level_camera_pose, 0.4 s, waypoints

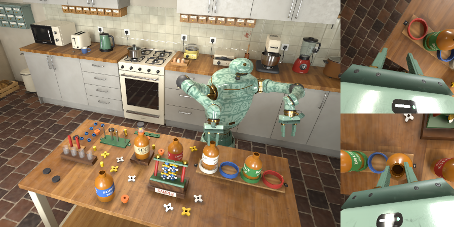R 272 894 1055, 0 92 -39, -100 0 0, 37. L 742 860 1112, 4 92 -39, -100 0 -9, 54. Base. Camera 1106, 1 54 84, 100 -2 0
R568723514500592461400500500037 L686715528504592461400500491054 B500500500

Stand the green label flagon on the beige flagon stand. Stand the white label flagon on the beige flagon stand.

R567726514500592460400500500000 L686715528503592461400500491054
